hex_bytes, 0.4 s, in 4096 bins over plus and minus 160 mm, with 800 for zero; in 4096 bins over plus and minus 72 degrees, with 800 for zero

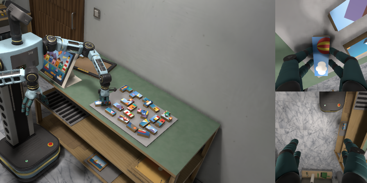R -433 1010 1104, 0 100 0, 58 0 81, 112, tips 19 -66 131, 19 66 131, -19 66 131, -19 -66 131. L -75 1267 1517, 0 100 0, 29 0 -96, 36, tips 18 26 131, 19 -27 131, -19 -26 131, -19 26 131. Base. Camera 1301, 9 59 80, 99 -15 0

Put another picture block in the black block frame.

8008008008008008000008008008008008008008008008008008008007FD80278E800800800D348007C37ED8008607DB80085D7DD80079B7DD800800800
